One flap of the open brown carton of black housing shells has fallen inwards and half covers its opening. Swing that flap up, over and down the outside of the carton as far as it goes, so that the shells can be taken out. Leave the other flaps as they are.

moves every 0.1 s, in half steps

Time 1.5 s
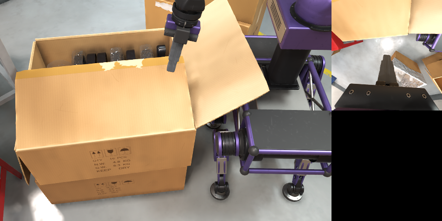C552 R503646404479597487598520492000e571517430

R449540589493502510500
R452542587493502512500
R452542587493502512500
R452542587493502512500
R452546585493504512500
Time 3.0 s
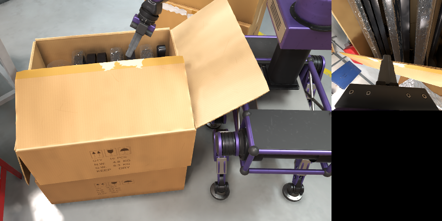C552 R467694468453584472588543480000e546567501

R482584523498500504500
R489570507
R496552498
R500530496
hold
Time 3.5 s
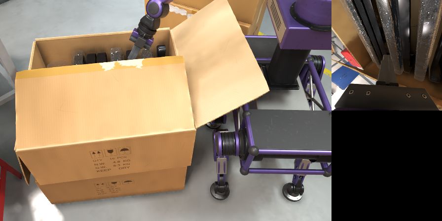C552 R465708469452583472588544480000e544584505

R500502500
hold
hold
R501494492
R504488476500502500500
R507480462
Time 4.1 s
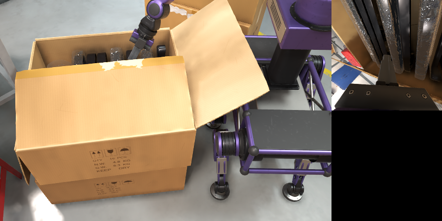C552 R465706465452583472587544479000e543583503

R507472456
R505460456
R505452456
R508444448498500498500
R508438448
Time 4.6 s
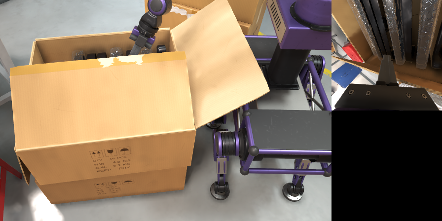C552 R467693454452583472588543478000e541570496

R508432442500500498500
R509428432502500498500
R510430422502500498500
R512434417500500498500
R512442413
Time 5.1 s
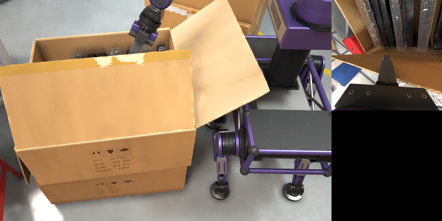C552 R470675434453584472588542479000e542550479

R513448409500500498500
R513456403
R513464401500500498500
R513472399e508474414
R513478399e508482416
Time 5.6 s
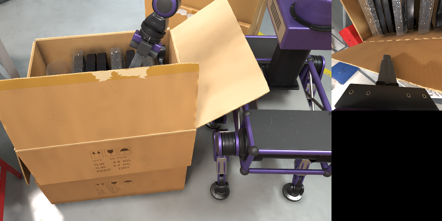C552 R473665408455584472589541479000e543539455

R513488397498500500500e506490414
R514498395
R515512399498498502500
R515524399
R515540405
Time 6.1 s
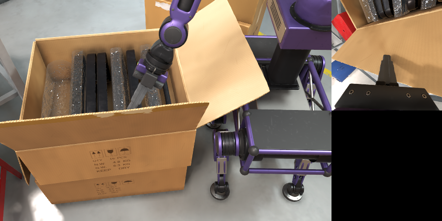C552 R477668379454584470589541479000e544540432

R512554411500500502500
R512566423500500504500
R511574431500500506500e480568442
R508584440502502506500e482576445
R505590452504504506500e486584443
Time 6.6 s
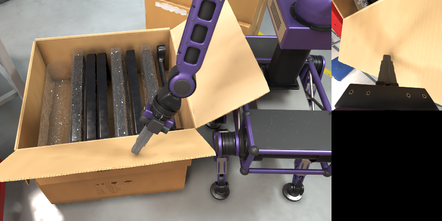C552 R480688360450582471587545478000e541557413

R504596466506504506500e492588443
R504600478508504507500e496592448
R502602494508506507500e499594454
R499602512510508507500e503592462
R496600528514510507500e506594466
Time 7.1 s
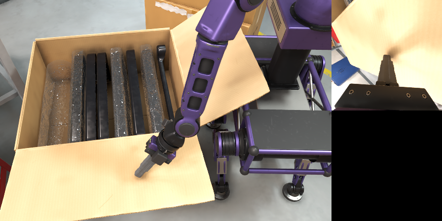C552 R480715358444581481582552477000e540582399

R493596544516512507500
R492586560516512507500
R489574571516512505500
R488560577518514501500e511554493
R490546578518514499500
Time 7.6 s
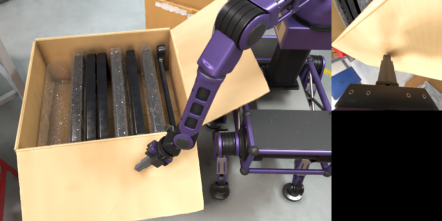C552 R478736375440580501578559476000e543603394

R491530572514510499500
R492518562512508499500
R492510550510508501500
R495508536506504500500
R498506524504502498500
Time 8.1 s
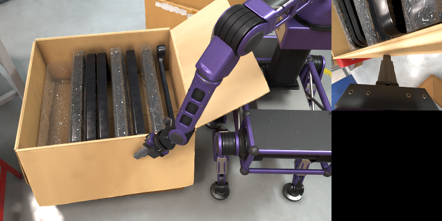C552 R476740389441580511576560477000e543608394

hold
hold
hold
R500500504
R497500508
R497500512
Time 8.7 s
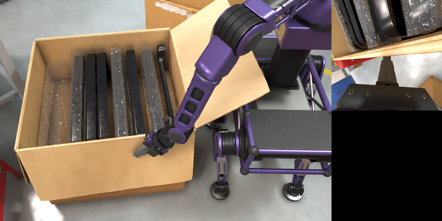C552 R475740390441580512577560477000e543608395

R499502514e491500511
R497502514
R497502514
R497500512
R497500512
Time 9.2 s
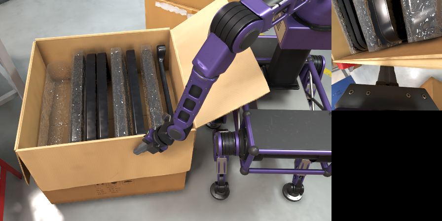C552 R475741393441580512577560477000e541607397

R497500514
R497500518
R500500500
hold
hold
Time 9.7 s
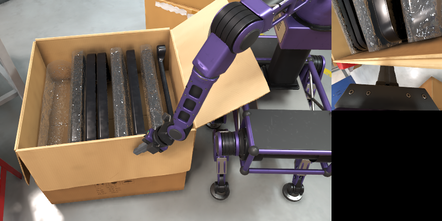C552 R475741393441580512577560477000e542607397

hold
hold
hold
R508482478498500500540
R517462455494498500540
R524438440490492497540
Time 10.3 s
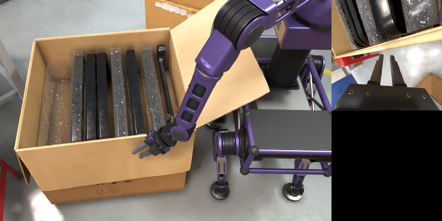C552 R478735387441581509577559476027e542603395

R526426442486490495540
R526414446484490493540e486404521
R527410454486490493532
R527406462488490495500
R527406466488492497500
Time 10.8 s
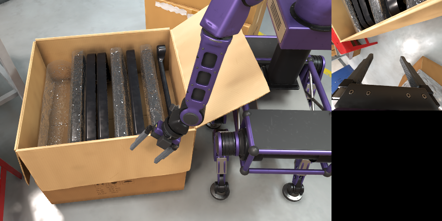C552 R485711374445583493582552477080e541578398

R524406474490494497500e512410523
R522412480494496498500e521416518
R517428485e526432506
R515450489500498498500
R506474496
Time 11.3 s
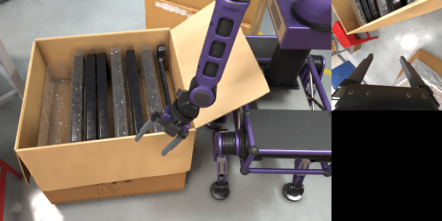C552 R490691369447584488584550478080e547557401

hold
R500500500
R500500498
hold
hold
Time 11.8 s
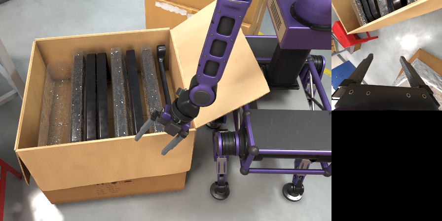C552 R490691369447584488584550478080e548556401

hold
hold
hold
hold
hold
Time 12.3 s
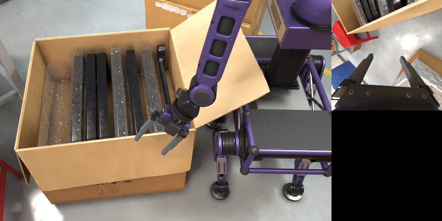C552 R490691369447584488584550478080e548556401

done
